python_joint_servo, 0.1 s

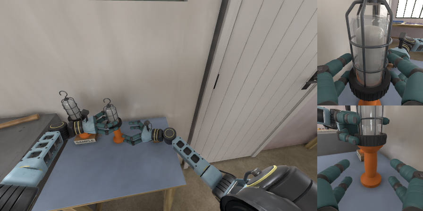R joints 7 19 -11 93 96 -40 14, 572 -102 81, 64 76 -8, 77 -64 0, 70, tips 18 -43 131, 19 43 131, -19 43 131, -19 -43 131. L joints 67 -1 -43 16 123 -78 -10, 619 -49 150, -2 -99 -15, -100 2 0, 61, tips 19 39 131, 19 -39 131, -19 -42 131, -19 41 131. Torso joints 647. Base. Camera 131 -43 580, 69 -38 -61, -48 -88 0
right.servo_j([0.115, 0.330, -0.193, 1.616, 1.677, -0.698, 0.246])
right.gripper.move(0.070)
right.move_thumb(0.018, -0.043, 0.131)
right.move_index(0.019, 0.043, 0.131)
right.move_middle(-0.019, 0.043, 0.131)
right.move_ring(-0.019, -0.043, 0.131)
left.servo_j([1.166, -0.018, -0.750, 0.272, 2.141, -1.362, -0.177])
left.gripper.move(0.061)
left.move_thumb(0.019, 0.039, 0.131)
left.move_index(0.019, -0.039, 0.131)
left.move_middle(-0.019, -0.042, 0.131)
left.move_ring(-0.019, 0.041, 0.131)
torso.move(0.647)
base.move(0.000, 0.000, 0.000)

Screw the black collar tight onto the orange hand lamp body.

right.servo_j([-0.038, 0.389, -0.133, 1.800, 1.649, -0.629, 0.323])
right.move_thumb(0.018, -0.044, 0.131)
right.move_index(0.019, 0.044, 0.131)
right.move_middle(-0.019, 0.044, 0.131)
right.move_ring(-0.019, -0.044, 0.131)
left.servo_j([1.177, -0.032, -0.717, 0.243, 2.106, -1.374, -0.184])
left.move_thumb(0.019, 0.038, 0.131)
left.move_middle(-0.019, -0.001, 0.121)
left.move_ring(-0.019, 0.000, 0.120)
